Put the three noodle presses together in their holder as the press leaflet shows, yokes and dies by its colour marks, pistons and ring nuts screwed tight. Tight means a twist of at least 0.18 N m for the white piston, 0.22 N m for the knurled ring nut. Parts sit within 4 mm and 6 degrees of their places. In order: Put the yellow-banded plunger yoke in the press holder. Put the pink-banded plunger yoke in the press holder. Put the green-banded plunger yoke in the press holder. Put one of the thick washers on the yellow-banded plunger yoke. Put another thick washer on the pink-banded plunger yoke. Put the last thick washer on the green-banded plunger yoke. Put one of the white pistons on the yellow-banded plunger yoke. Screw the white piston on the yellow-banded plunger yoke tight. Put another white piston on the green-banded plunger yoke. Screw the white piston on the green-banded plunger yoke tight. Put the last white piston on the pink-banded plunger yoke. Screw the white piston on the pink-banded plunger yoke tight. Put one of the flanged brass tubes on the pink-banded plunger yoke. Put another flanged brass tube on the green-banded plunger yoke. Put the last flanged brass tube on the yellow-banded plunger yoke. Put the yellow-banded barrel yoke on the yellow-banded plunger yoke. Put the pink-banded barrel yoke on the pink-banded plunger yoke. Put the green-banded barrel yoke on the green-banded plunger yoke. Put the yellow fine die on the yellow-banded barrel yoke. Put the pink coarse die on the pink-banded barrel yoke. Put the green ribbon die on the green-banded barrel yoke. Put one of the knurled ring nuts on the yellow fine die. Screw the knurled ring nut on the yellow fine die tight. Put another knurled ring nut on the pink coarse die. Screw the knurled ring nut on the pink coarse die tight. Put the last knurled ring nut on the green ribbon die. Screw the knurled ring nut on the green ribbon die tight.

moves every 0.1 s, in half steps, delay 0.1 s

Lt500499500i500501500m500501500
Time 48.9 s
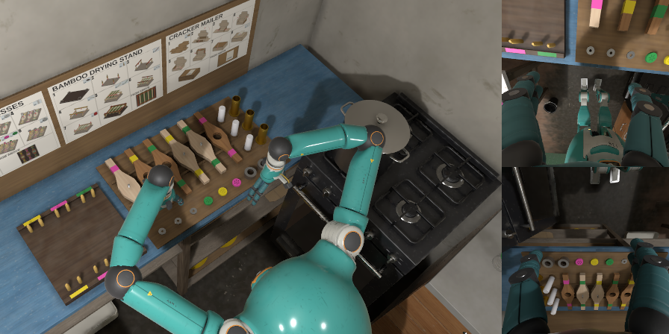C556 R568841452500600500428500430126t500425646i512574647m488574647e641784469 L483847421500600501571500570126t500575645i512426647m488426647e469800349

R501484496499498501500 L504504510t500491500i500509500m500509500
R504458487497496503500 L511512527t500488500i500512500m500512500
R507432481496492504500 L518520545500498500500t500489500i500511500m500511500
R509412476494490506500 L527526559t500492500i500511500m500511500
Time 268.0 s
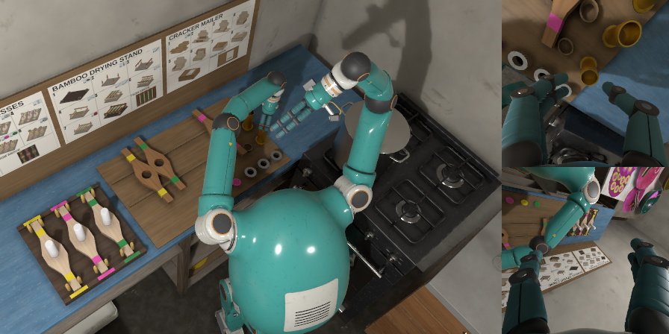C556 R563741443437575477468448420126t500425646i512574647m488574647e640753485 L571864542500600499521501598050t500534645i512467646m488467647e529802481

L499500502
hold
hold
L499524504
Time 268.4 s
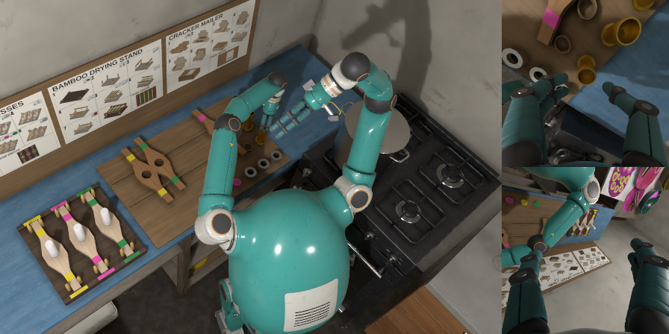C556 R563741443437575477468448420126t500425646i512574647m488574647e640753485 L571864543500600500520500598050t500534645i512467646m488467647e530803481

L497546508
L498552506
L499544502
L500526500
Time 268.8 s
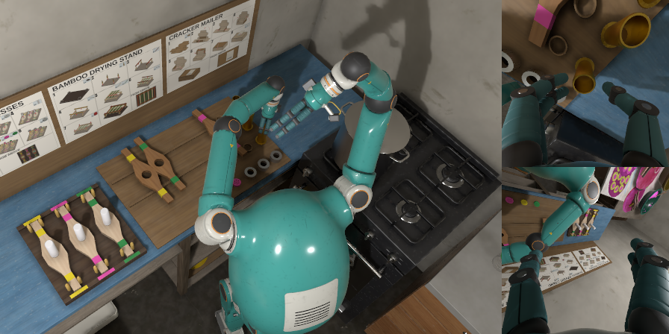C556 R563741443437575477468448421126t500425646i512574647m488574647e640753486 L571872544500600500520500598050t500534645i512467646m488467647e530807482

hold
L500500500
hold
Lt500496500i500504500m500504500
Lt500495500m500505500
Li500504500m500505500
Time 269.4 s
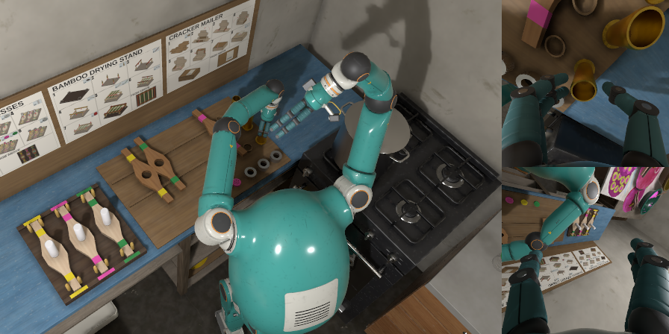C556 R563741443437575477468448420126t500425646i512574647m488574647e640753485 L571876544500600500520500598049t500533645i512468646m488468647e530809483

Lt500495500i500504500m500505500
Lt500495500i500504500m500505500
Lt500495500i500504500m500505500
Lt500495500i500504500m500505500
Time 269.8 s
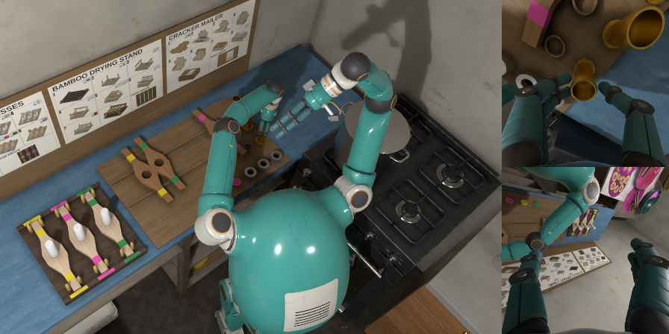C556 R563741443437575477468448420126t500425646i512574647m488574647e640753486 L571876544500600500520500598037t500527645i512473646m488474647e530809483

Lt500496500i500504500m500505500
Lt500498500i500504500m500501500
Lt500497499i500502500m500503499
Lt500490496i500506498m500508497
Lt500484494i500511497m500513496
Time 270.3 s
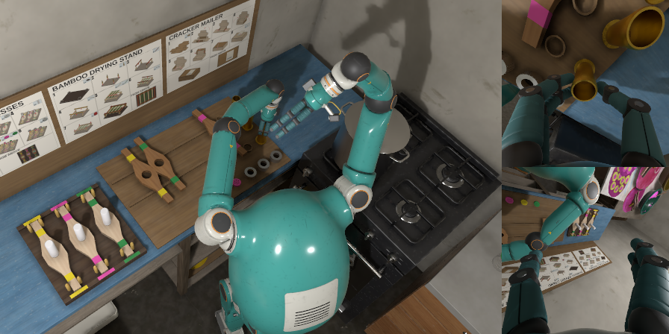C556 R563741443437575477468448420126t500425646i512574647m488574647e640753486 L571875544500600500520500598030t500524646i512476647m488477647e530809483

L500496500t500483494i500512496m500513496
L499474497i500513496m500513496
L490452492
L464452470m500513496
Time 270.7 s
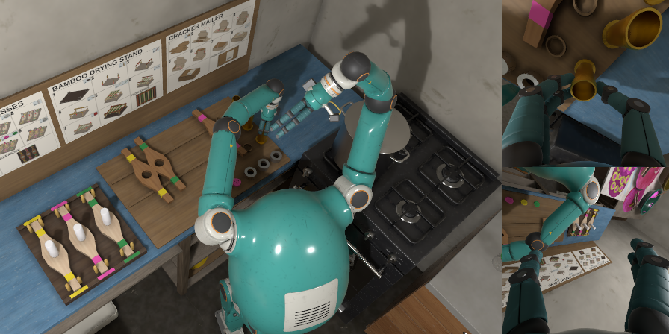C556 R563741443437574477468448421126t500425646i512574647m488574647e640753486 L571873544500600500520500598027t500522645i512477646m488478646e529807482

L438462448
L423472437e395438467
L418480433e399450462
L418484431e401460455
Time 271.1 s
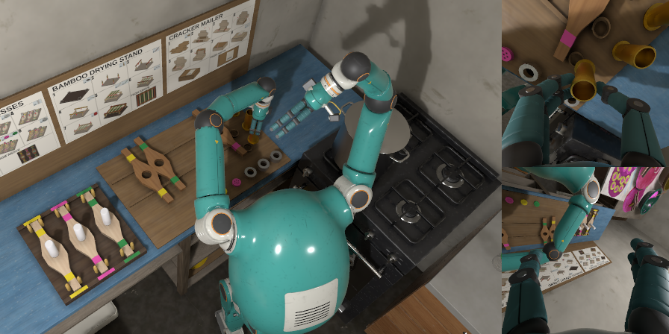C556 R563741443437574477468448421126t500425646i512574647m488574647e640753486 L559865535500600501520499598027t500522645i512477646m488478646e512795478

L418484431
L416482430
L418482433
L418484433
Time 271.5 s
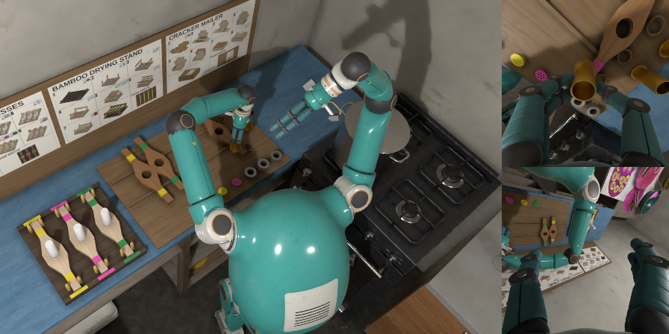C556 R563741443437574477468448421126t500425646i512574647m488574647e640753486 L541861519500600501520499598027t500522645i512477646m488478646e490787467

L420484432
L419482434497500501500
L419482434e437492421
L420484432e441496416
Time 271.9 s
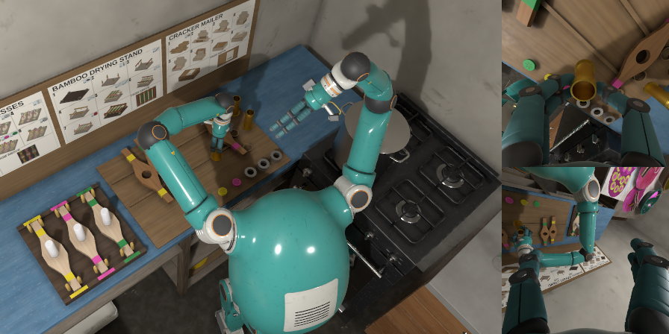C556 R563741443437574477468448421126t500425646i512574647m488574647e640753486 L523858504500600501520499598027t500522645i512477646m488478646e473785451

L418484431e444504412
L418482433e448510407
L419484434498500499500e453516405
L419484434e460520403
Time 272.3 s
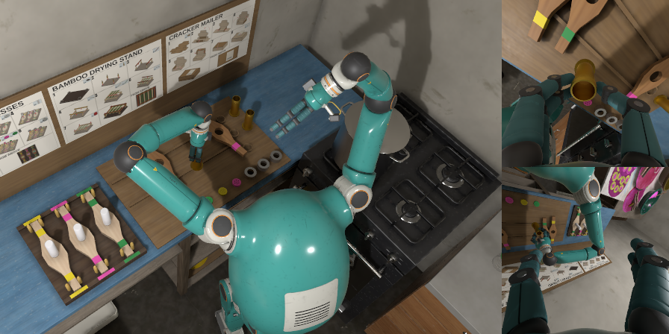C556 R563741443437574477468448420126t500425646i512574647m488574647e640753485 L504854489500600501520499598027t500522645i512477646m488478646e459786431

L418482433
L420484432
L419484434
L419482434
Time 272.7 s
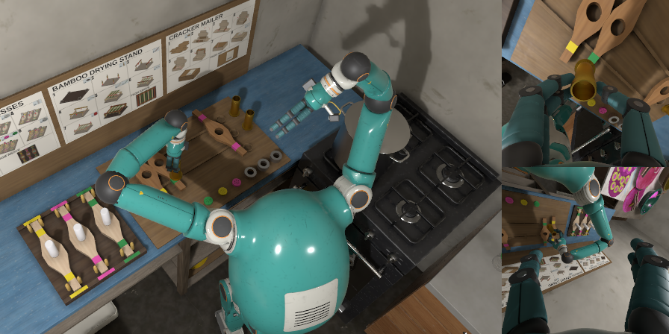C556 R563741443437574477468448421126t500425646i512574647m488574647e640753486 L486851474501600501520499598027t500522645i512477646m488478646e451792408

L419482434
L419484434
L418484433
L419484435
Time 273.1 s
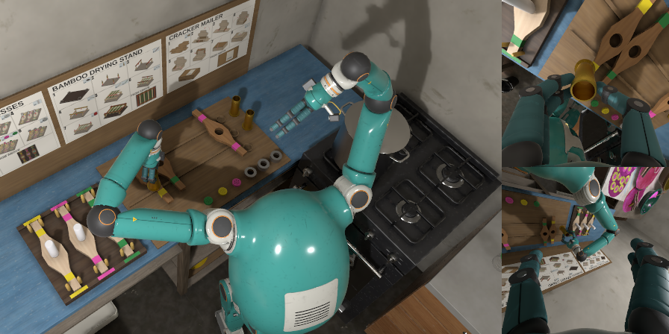C556 R563741443437574477468448421126t500425646i512574647m488574647e640753486 L468847459500600501520499598027t500522645i512477646m488478646e449801388

L417484435
L419484434
L421484434
L419486434e520504454
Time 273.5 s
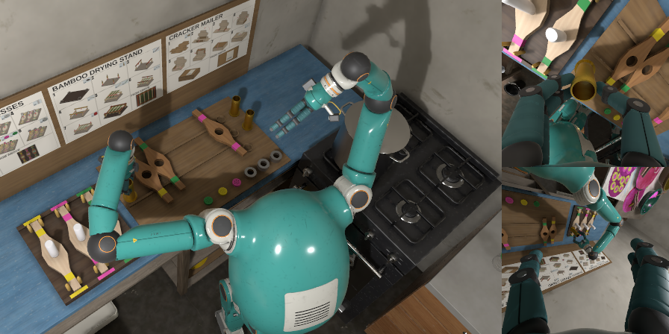C556 R563741443437574477468448421126t500425646i512574647m488574647e640753485 L450844444501600500520500598027t500522645i512477646m488478646e452808373

L417486435e523488457
L419488434e523480464
L419490434500500500500e523474470
L421492436e522470478
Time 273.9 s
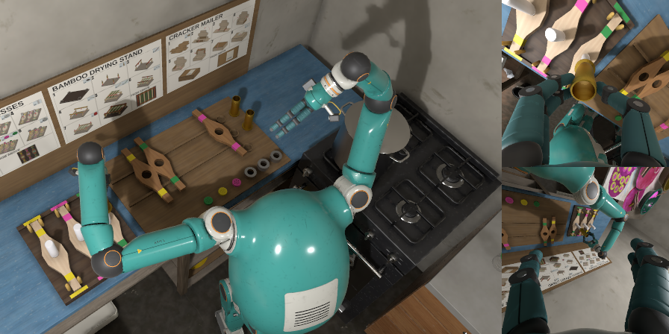C556 R563741443437574477468448420126t500425646i512574647m488574647e640753485 L432841429500600500520500598027t500522645i512477646m488478646e457807364

L424494439e520470486
L444504453e512480491
L466514471
L484512486
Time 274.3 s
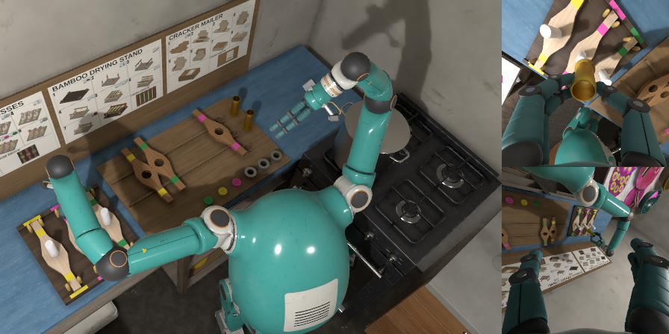C556 R563741443437575477468448420126t500425646i512574647m488574647e640753485 L416840416501600500520500598027t500522645i512477646m488478646e461802360

L495504496
hold
hold
L502512505499500504500
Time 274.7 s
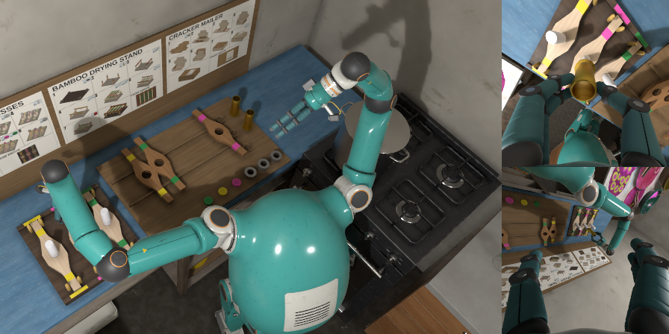C556 R563741443437575477468448421126t500425646i512574647m488574647e641753486 L414842414500600500520500598027t500522645i512477646m488478646e461801360

L504526508
L502530505499500502500
L501528503
L502530501
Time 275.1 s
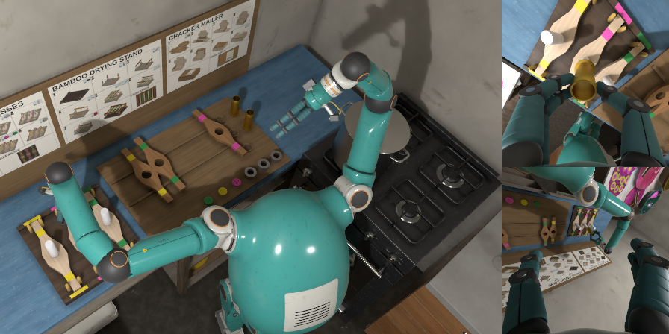C556 R563741443437575477468448421126t500425646i512574647m488574647e641753486 L414847415498600499520501598027t500522645i512477646m488478646e461801359

L500536500
L500552500e502508494
L500562500t500485495i500514495e502508494
L500562500e501506498
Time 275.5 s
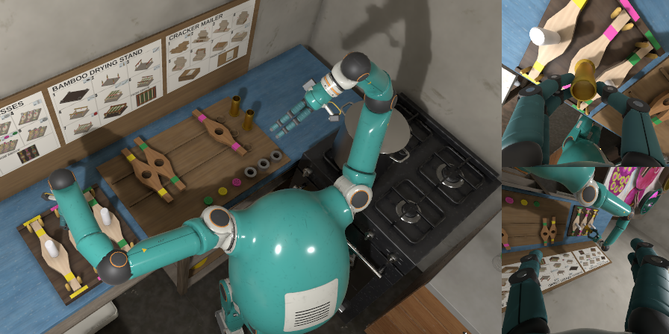C556 R563741443437574477468448421126t500425646i512574647m488574647e640753486 L414857415498600499520501598027t500522645i512477646m488478646e462802358

L500554500e498504499
L500540500
L499528502
L500516500
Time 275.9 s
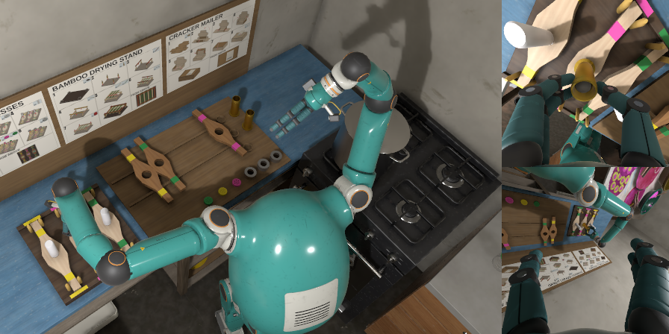C556 R563741443437575477468448420126t500425646i512574647m488574647e641753485 L414868415498600499520501598027t500522645i512477646m488479646e461803358

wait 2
Lt500492497i500507498m500506498
Lt500499500i500501500m500501500
Lt500501500i500499500m500499500
Lt500502500i500497500m500497500
Lt500503500i500496500m500496500
Lt500509500i500492500m500491500
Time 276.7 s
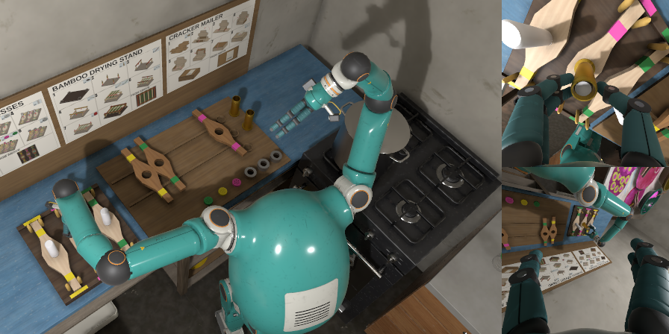C556 R563741443437574477468448420126t500425646i512574647m488574647e641753486 L414869415498600499520501598031t500524645i512475646m488477647e461803358

Lt500509500i500492500m500492500
Li500495500m500494500
hold
hold
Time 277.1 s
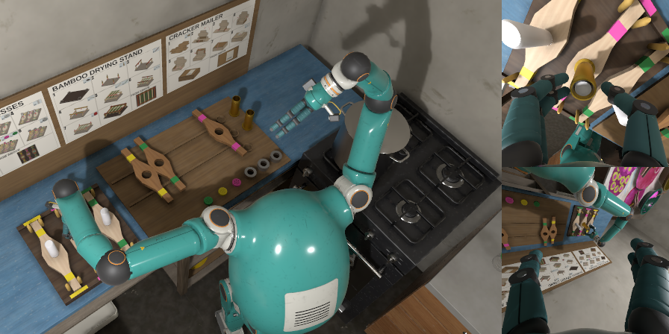C556 R563741443437574477468448420126t500425646i512574647m488574647e641753486 L414869415498600499520501598049t500533645i512467646m488468647e461803358

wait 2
L499490502
L499470502
L513456500
L533452497
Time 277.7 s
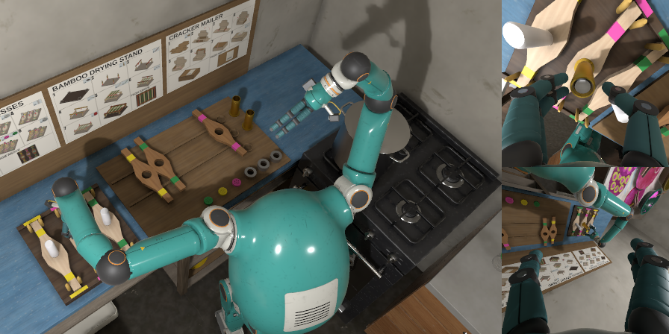C556 R563741443437575477468448421126t500425646i512574647m488574647e641753486 L414866416498600499520501598050t500534645i512467646m488467647e461803358

L553464495e521504471
L570484495
L569496497
L552500497
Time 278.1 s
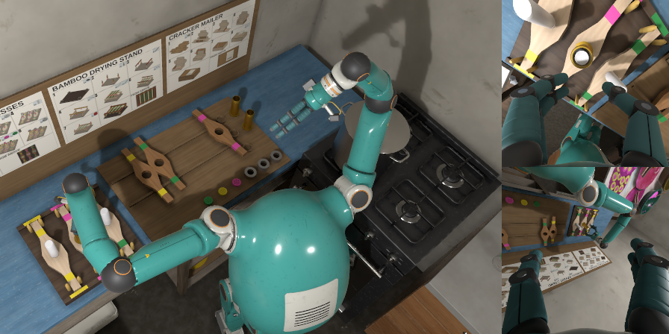C556 R563741443437575477468448420126t500425646i512574647m488574647e641753486 L425859415498600499520501598050t500534645i512467646m488467647e466803353

L532500499
L513502498
hold
hold
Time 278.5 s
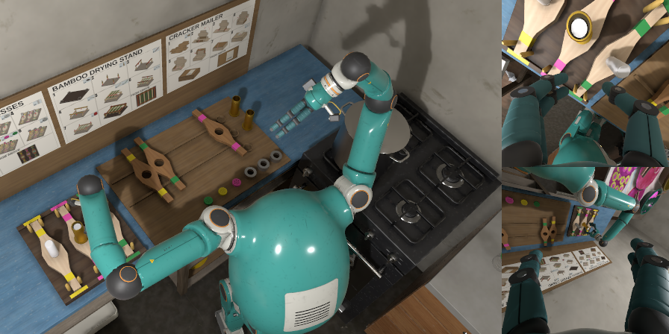C556 R563741443437575477468448421126t500425646i512574647m488574647e641753486 L433859414498600499520501598050t500534645i512467646m488467647e469802349

hold
B500500495
B500500482
B500500464
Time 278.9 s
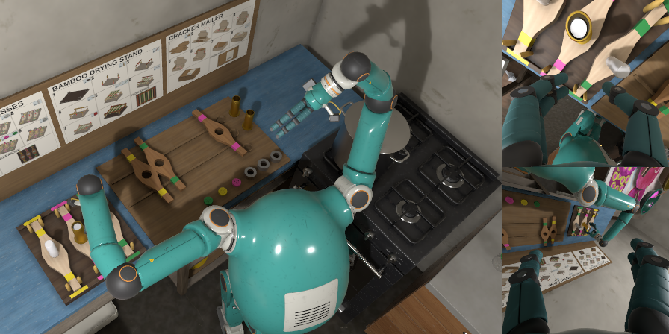C556 R563741443437575477468448421126t500425646i512574647m488574647e641753485 L433859415498600499520501598050t500534645i512467646m488467647e469802350

B500500449
B500500442
B500500443
B500500451
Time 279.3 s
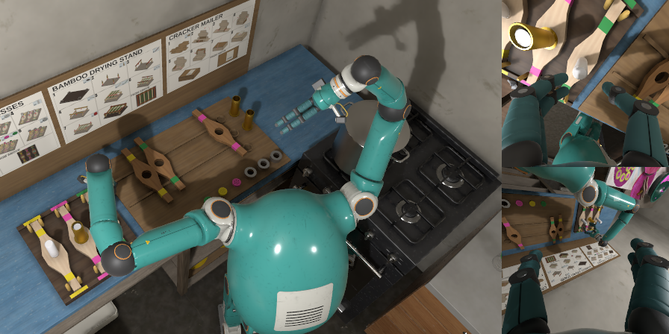C556 R569741446435574486457448426126t500425646i512574647m488574647e652753477 L436859437498600499534501594050t500534645i512467646m488467647e462802367

B500500467
B500500486
hold
hold
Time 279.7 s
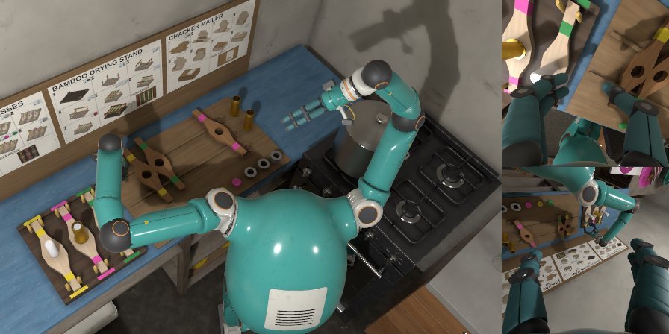C556 R573741448434574493449448431126t500425646i512574647m488574647e659753470 L440859453498600499544501590050t500534645i512467646m488467647e459802381

L519500518 B500500499
L539500536500498500500
L556502553500496500500
L567502562500494500500
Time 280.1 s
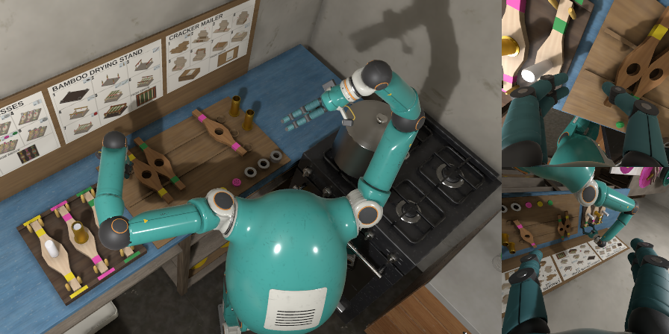C556 R573741447434575493449448431126t500425646i512574647m488574647e659753470 L444859456498600500543501590050t500534645i512467646m488467647e458802384

L573502566e474500566
L574502569500496498500e474504574
L574500571500494498500
L576502571500494500500
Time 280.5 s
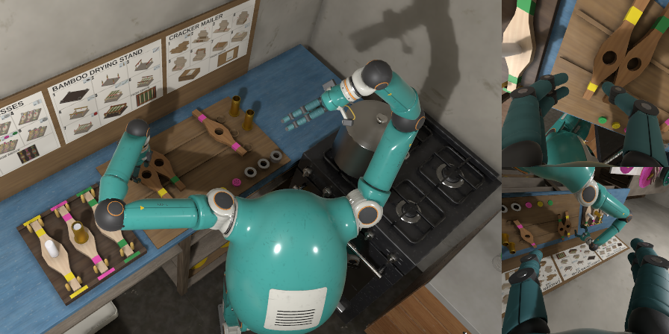C556 R573741448434575493449448431126t500425646i512574647m488574647e659753470 L460859471498600499540501592050t500534645i512467646m488467647e452801398

L578502571500496500500
L576502571502496498500
L574502571502494498500
L574502571500494500500
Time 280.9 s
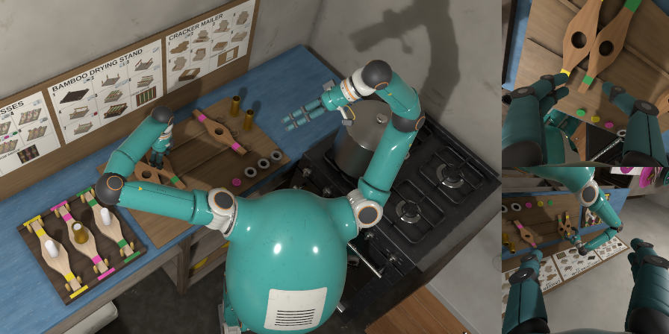C556 R573741448434575493449448431126t500425646i512574647m488574647e659753470 L477860487498600499536501593050t500534645i512467646m488467647e449801419

L574502571500496500500
L576502571502496500500e522504600
L576502569502494500500e530500597
L574500569
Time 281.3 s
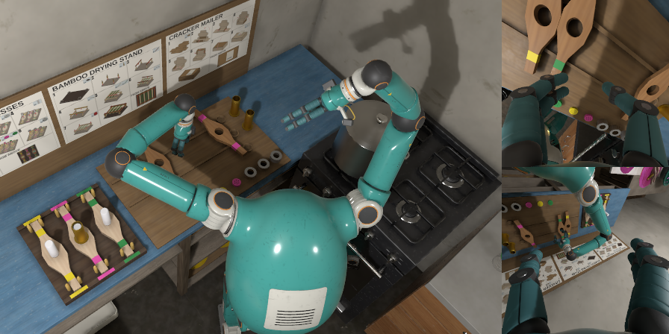C556 R573741448434575493449449431126t500425646i512574647m488574647e659753470 L494860503499600499533501595050t500534645i512467646m488467647e453803442

L574502571500496498500
L574502571500494498500
L576502571502494500500
L576502569502496500500
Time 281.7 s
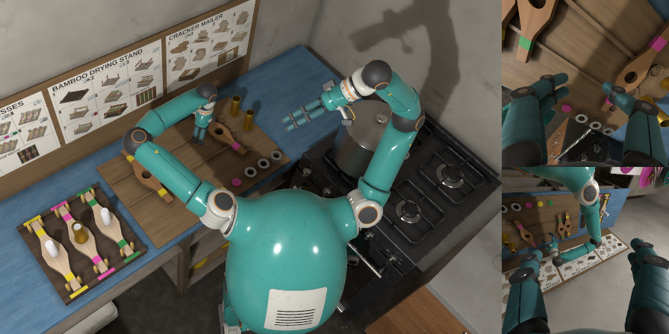C556 R573741448434575493449449431126t500425646i512574647m488574647e659753470 L511860518499600499529501596050t500534645i512467646m488467647e462805463

L576502569502496500500
L574502571502496500500e571502566
L574502571502494500500e579498563
L574502569
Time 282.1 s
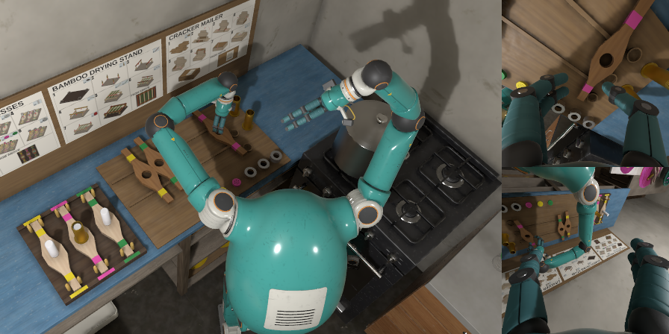C556 R573741448434575493449449431126t500425646i512574647m488574647e659753470 L528861534499600499525501597050t500534645i512467646m488467647e478806480

L576502571502496498500
L576502571502494498500
L572502568
L567504562502496500500
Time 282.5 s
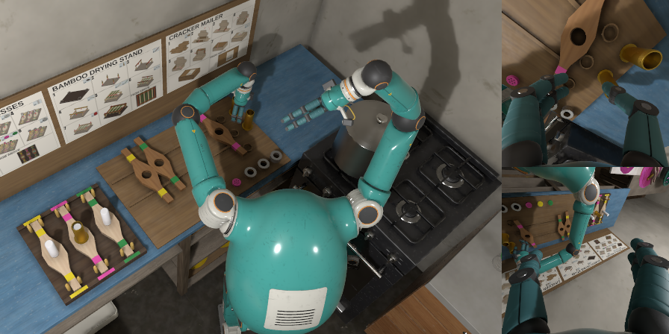C556 R573741448434575493449448431126t500425646i512574647m488574647e659753470 L545861549500600499521501598050t500534645i512467646m488467647e498807492

L550512546
L530520529502498500500
L513514515
hold
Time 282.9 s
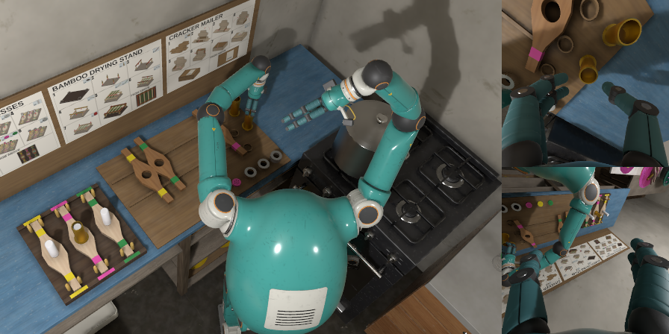C556 R574741448434575493449448431126t500425646i512574647m488574647e659753470 L556864560500600499519501598050t500534645i512467646m488467647e516810498

hold
hold
hold
hold
L498502500
